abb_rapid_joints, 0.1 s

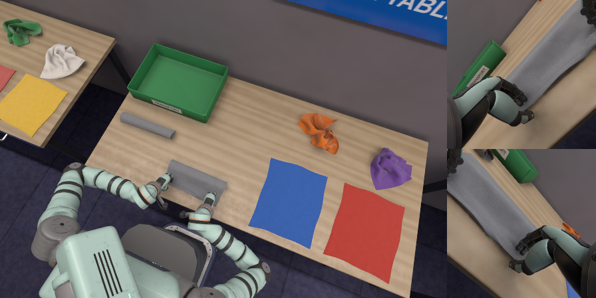R joints 28 33 -54 131 44 -121 109, 364 -93 18, 0 0 -100, 100 0 0, 20, tips 13 23 104, 18 56 105, 3 56 105. L joints 44 45 -69 133 50 -115 125, 365 110 18, 0 0 -100, -100 0 0, 20, tips 13 -23 104, 18 -55 105, 3 -55 105. Torso joints 244. Base. Camera 247 -209 1122, 31 13 -94, 39 -92 0
T_ROB_R: MoveAbsJ [28.5,32.9,-54.0,130.7,43.7,-121.5,109.5], vmax, fine, tool0;
T_ROB_R: g_MoveTo 20.4;
T_ROB_R: Set_thumb [12.6,22.7,104.4];
T_ROB_R: Set_index [17.8,55.7,105.3];
T_ROB_R: Set_middle [3.3,55.6,105.2];
T_ROB_L: MoveAbsJ [43.7,45.1,-68.9,132.7,50.0,-115.2,124.5], vmax, fine, tool0;
T_ROB_L: g_MoveTo 20.3;
T_ROB_L: Set_thumb [13.0,-22.5,104.3];
T_ROB_L: Set_index [17.7,-55.3,105.0];
T_ROB_L: Set_middle [3.4,-55.5,104.9];
Set_torso [244.5];
Set_base [0.0,0.0,0.0];

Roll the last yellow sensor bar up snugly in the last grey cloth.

T_ROB_R: MoveAbsJ [28.3,32.8,-54.1,130.8,43.5,-121.6,109.5], vmax, fine, tool0;
T_ROB_R: g_MoveTo 19.8;
T_ROB_R: Set_thumb [12.6,23.2,104.3];
T_ROB_R: Set_index [17.9,55.9,105.3];
T_ROB_R: Set_middle [3.3,55.5,105.2];
T_ROB_L: MoveAbsJ [43.6,44.9,-69.0,132.7,50.0,-115.5,124.7], vmax, fine, tool0;
T_ROB_L: g_MoveTo 20.4;
T_ROB_L: Set_thumb [12.8,-22.2,104.2];
T_ROB_L: Set_index [17.8,-56.1,105.4];
T_ROB_L: Set_middle [3.5,-55.1,105.1];
Set_base [0.0,-0.1,0.0];
